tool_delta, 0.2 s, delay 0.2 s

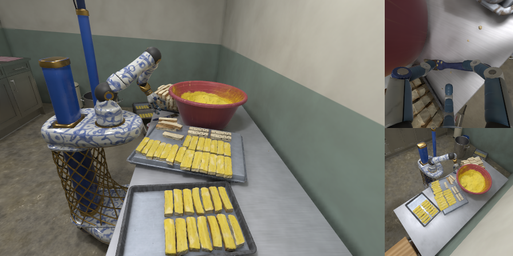R -202 592 1366, 55 83 -1, -83 55 3, 61, tips 0 -39 146, 33 19 147, -34 20 147. Base. Camera 1489, 3 47 88, 100 -7 0

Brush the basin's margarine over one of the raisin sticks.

R503510498474520541499t500501500i500500500m500500500 B500500500
